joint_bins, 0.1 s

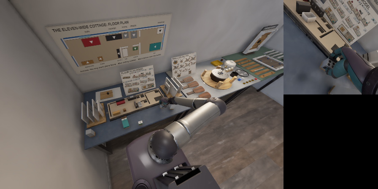R joints 80 87 42 86 -28 11 -65, 465 -299 32, 0 0 -100, 96 26 0, 27, tips 15 25 124, 24 67 126, 6 67 126, -10 40 66, -21 39 60. Torso joints 882. Base. Camera 12 124 944, 58 -22 -78, -36 -93 0

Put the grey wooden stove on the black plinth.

128 128 128 128 128 128 128 27 129 134 125 127 124 127 128 125 127 128 128 128 128 128 128 128 128 128 128
